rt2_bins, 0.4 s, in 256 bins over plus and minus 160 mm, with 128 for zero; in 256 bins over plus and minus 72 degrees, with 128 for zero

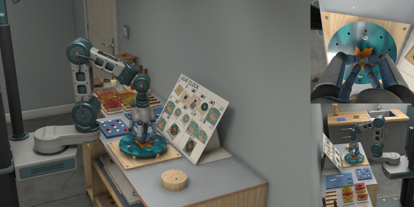R 442 -148 55, 0 0 -100, 80 -60 0, 18, tips 0 -19 156, 19 0 157, 0 18 157, -19 0 157. Base. Camera -140 -1639 871, 37 85 -38, 92 -39 0

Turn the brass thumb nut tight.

0 128 128 127 128 128 46 249 128 128 128 128 128 128 128 128 128 128 128 128 128 128 128
